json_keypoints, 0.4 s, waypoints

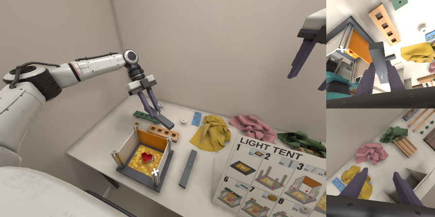R 604 -266 415, 20 -27 -94, -79 -61 0, 69. L 486 211 208, -23 -52 -82, 91 -42 1, 29. Base. Head 22 41. Camera 148 31 566, 70 28 -66, 37 -93 0
{"right": {"points": [579.4, -233.4, 527.3, 639.3, -239.0, 414.3, 568.6, -293.3, 414.7]}, "left": {"points": [514.3, 274.0, 306.6, 508.8, 200.9, 208.4, 463.9, 221.6, 208.0]}, "base": [0.0, 0.0, 0.000], "head": [0.383, 0.717]}

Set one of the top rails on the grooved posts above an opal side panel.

{"right": {"points": [579.5, -233.7, 527.0, 639.4, -239.3, 414.0, 568.6, -293.5, 414.4]}, "left": {"points": [458.5, 268.8, 305.8, 411.6, 217.0, 207.8, 398.9, 232.4, 207.7]}, "base": [-0.1, 0.0, 0.000]}
